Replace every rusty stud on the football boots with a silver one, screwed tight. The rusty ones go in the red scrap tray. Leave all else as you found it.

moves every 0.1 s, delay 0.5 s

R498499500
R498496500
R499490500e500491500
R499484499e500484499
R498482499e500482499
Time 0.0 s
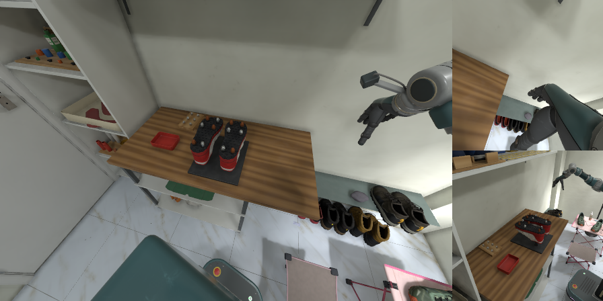C549 R610582337500600499553501585096t515488623i521606624m504606625r487607622l472604602e613570245 E532549

R498488499e500488500
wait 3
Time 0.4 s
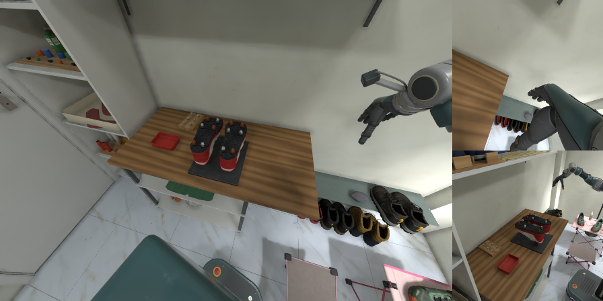C549 R610581337500600499553501585096t515488623i521606624m504606625r487607622l472604602e613571245 E532549

hold
hold
B500503501
B501510503
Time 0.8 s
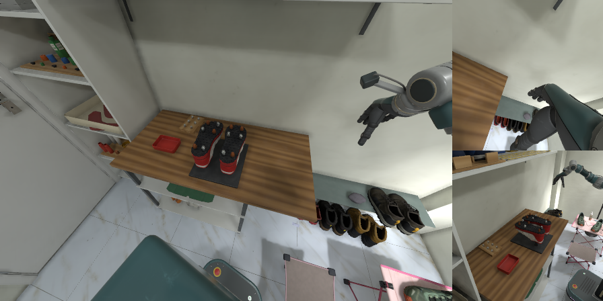C549 R610582337500600499553501585096t515488623i521606624m504606625r487607622l472604602e613570244 E532549

B503519505
B504527507
B505535510
B506542512
B507549513
B507555515
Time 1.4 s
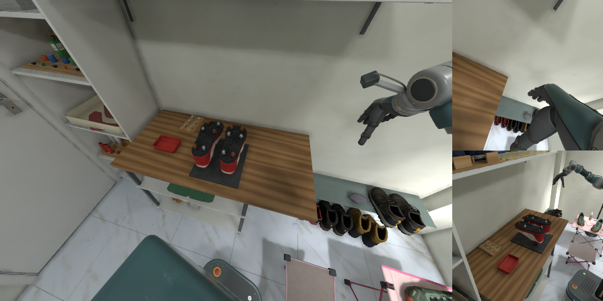C549 R609582337500600499553501585096t515488623i521606624m504606625r487607622l472604602e612570245 E532549

B507560516
B508565518
B509569519
B509573520
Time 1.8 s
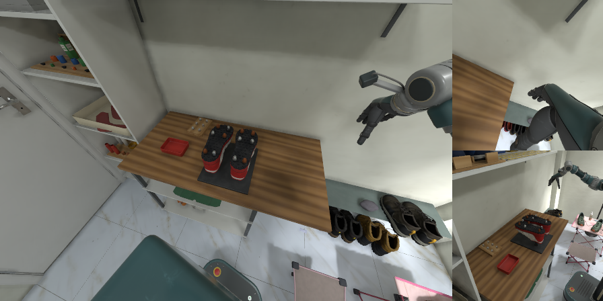C549 R609582338500600499553501585096t515488623i521606624m504606625r487607622l472604602e612570245 E532549

B509575520
B509576521
B510576521
B510576521
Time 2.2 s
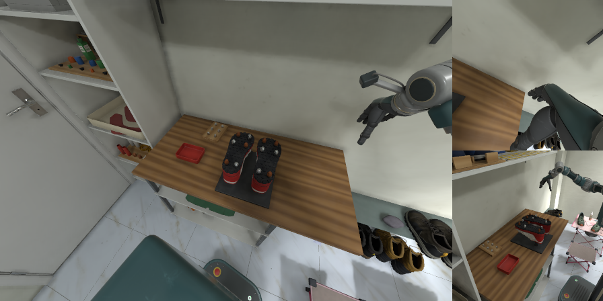C549 R609582337500600499553501585096t515488623i521606624m504606625r487607622l472604602e612570245 E532549

B510575520
B509573520
B509569519
B508565518
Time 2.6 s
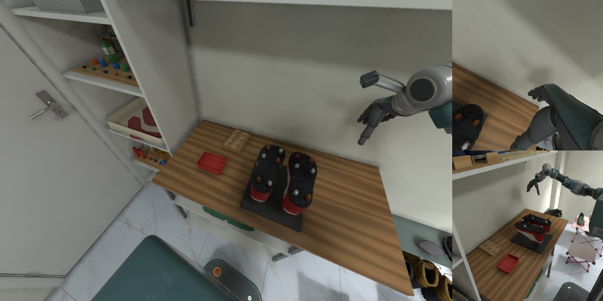C549 R609582337500600499553501585096t515488623i521606624m504606625r487607622l472604602e613570244 E532549

B508560517
B507555515
B506549513
B505542511
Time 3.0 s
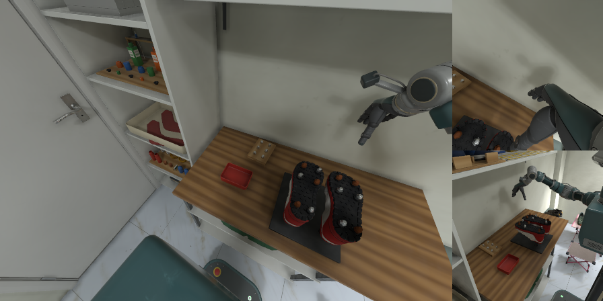C549 R610582337500600499553501585096t515488623i521606624m504606625r487607622l472604602e613570244 E532549

B505535510
B504527508
B503519505
B501510503
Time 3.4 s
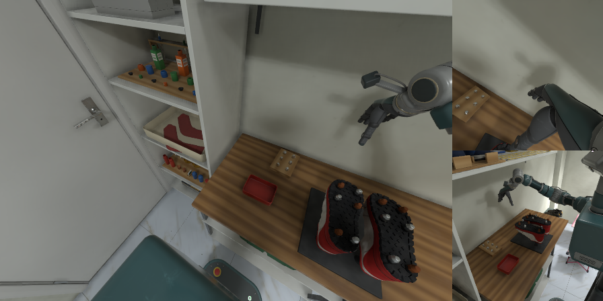C549 R610582337500600499553501585096t515488623i521606624m504606625r487607622l472604602e613570244 E532549

hold
hold
hold
hold
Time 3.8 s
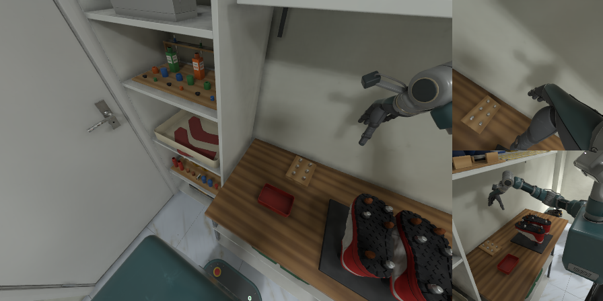C549 R610582337500600499553501585096t515488623i521606624m504606625r487607622l472604602e614570244 E532549

hold
hold
hold
hold
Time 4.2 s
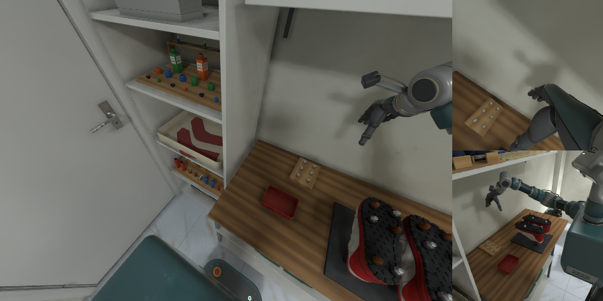C549 R610582337500600499553501585096t515488623i521606624m504606625r487607622l472604602e613570244 E532549

E499500
E486500
E460500
E425500
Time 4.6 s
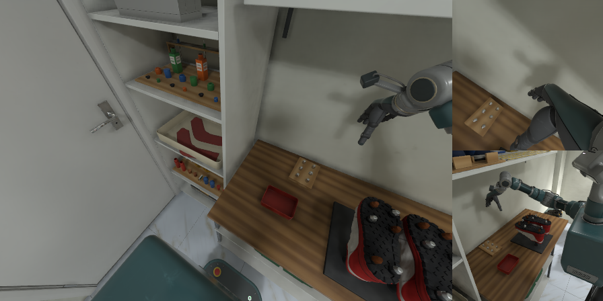C549 R610582337500600499553501585096t515488623i521606624m504606625r487607622l472604602e613570245 E532549

E391500
E366500
E352500
E352500
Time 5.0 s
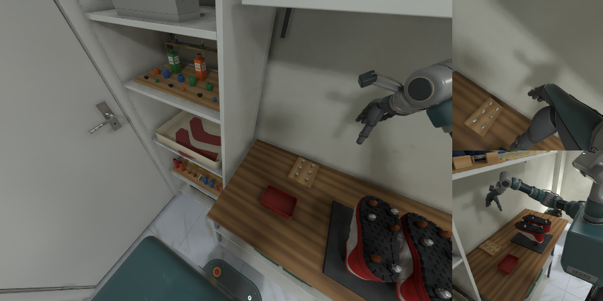C549 R607582340500600499552501586096t515488623i521606624m504606625r487607622l472604602e612570247 E530549

E366500
E393500
E429500
hold
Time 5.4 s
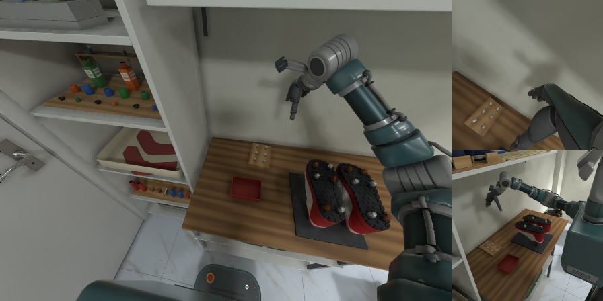C549 R552582374500600499511501599096t515488623i521606624m504606625r487607622l472604602e595570292 E506549

hold
hold
hold
hold
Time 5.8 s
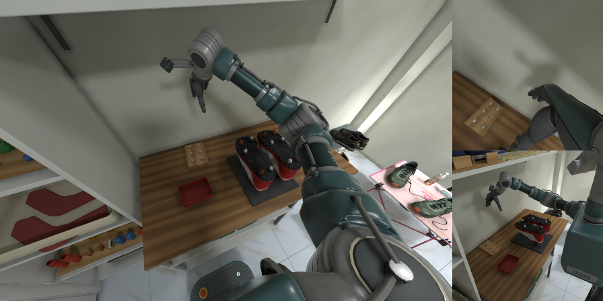C549 R471582379501600500459501591096t515488623i521606624m504606625r487607622l472604602e550570331 E475549

hold
hold
Rm500497500
Ri498500500m500480498r500487501l500497502
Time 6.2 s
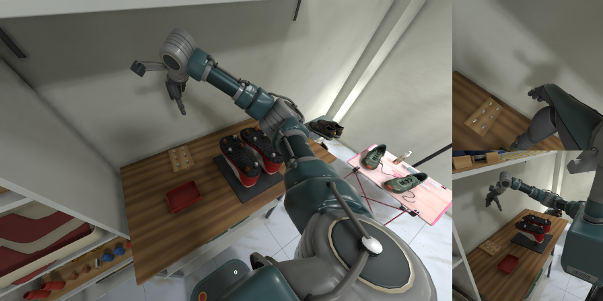C549 R458582376501600500451501587096t515488623i521606624m504606625r487607622l472604602e541570335 E470549

Ri496500500m501453483r500460494l502476507
Ri495500500m502445459r502440468l506444494
Rm502463455r503451451l507441464
Ri498500500m501487469r502478455l504465454
Rr501496477l501493469
Rl500501487
Rr500500498
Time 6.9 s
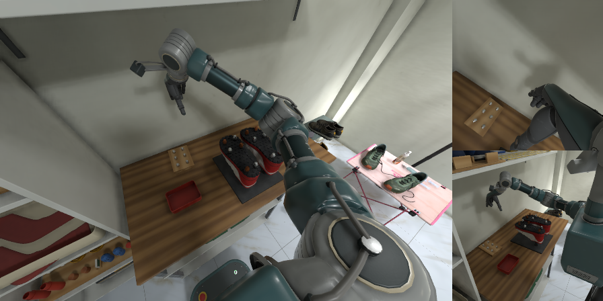C549 R458582376501600500451501587084t515488623i518605624m505568615r487575619l473587609e541570335 E470549

hold
R499500500502498500500r500501499
R500500502504496500500
R501500504507494499500
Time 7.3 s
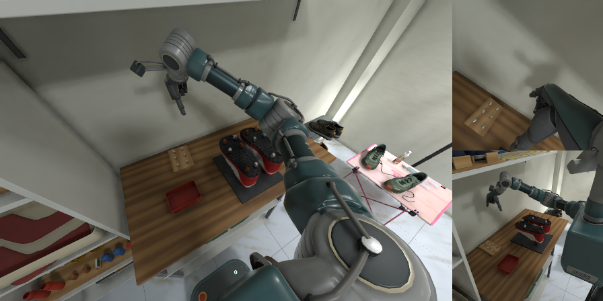C549 R458582376501600500451501587072t515488623i515605624m506544575r490540568l478539563e541570335 E470549

R502500506510491498500
R502499507513488498500e509508498
R502499509517486497500e512511497
R503498510520484496500e514512496
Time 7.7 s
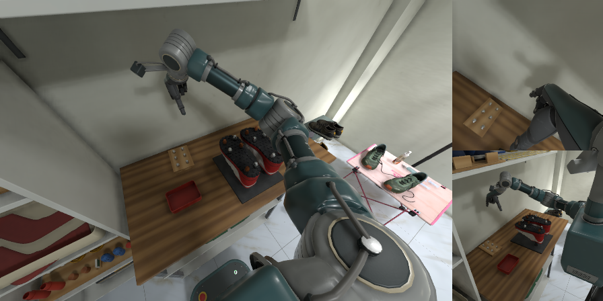C549 R457582376501600501449499586072t515488623i515606624m506544575r490540566l479539560e541570335 E470549

R504495512524482495500e518511495
R505492513528481494500e522511494
R506488513531481495500e525514492
R507483513533484497500e526513491
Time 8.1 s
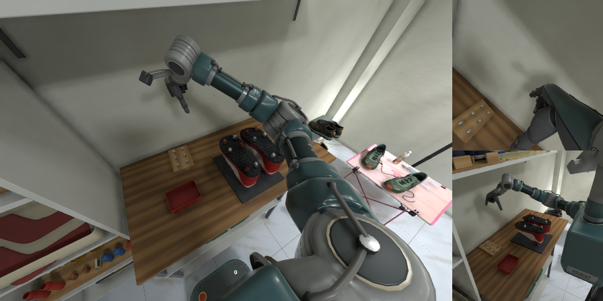C549 R458581380502599516438489578072t515488623i515606624m506544575r490540566l479539560e544571334 E470549

R509478512531488502500e529512489
R511473510528491509500
R514469507523493516500e532510486
R516467503518493522500e532508485
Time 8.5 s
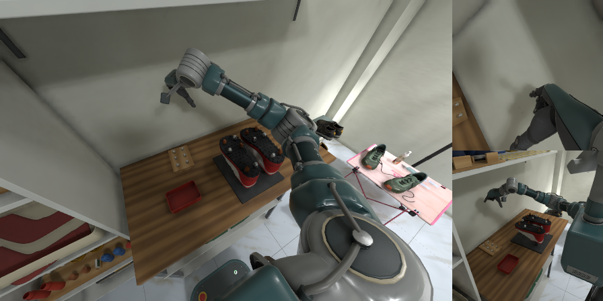C549 R460579387502587550420472552072t515488623i515606624m506544575r490540566l479539560e551575332 E470549

R517466498514491524500e533505484
R517468490512487523500e532503483
R516472480511483519500e532501482
R514478471510479514500e532499481
